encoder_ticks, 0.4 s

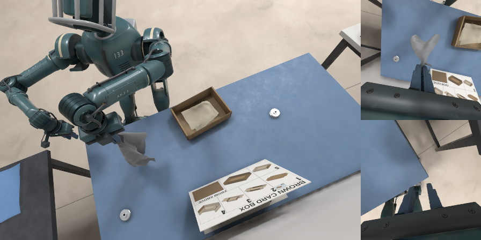R joints 88 54 -84 110 -90 94 51, 431 -231 932, 0 0 -100, 9 -100 0, 28. L joints 125 15 -98 47 114 -113 59, 537 151 1215, 1 -1 -100, -42 91 -1, 3. Torso joints 347. Base. Camera 724 438 1776, -41 -12 -90, -5 99 -11
3046,2665,1094,3305,1026,3121,2629,28,3468,2219,937,2577,3348,757,2723,3,347,0,0,2048

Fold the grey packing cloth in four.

3046,2665,1094,3305,1026,3121,2629,28,3468,2219,937,2577,3348,757,2723,4,347,0,0,2048
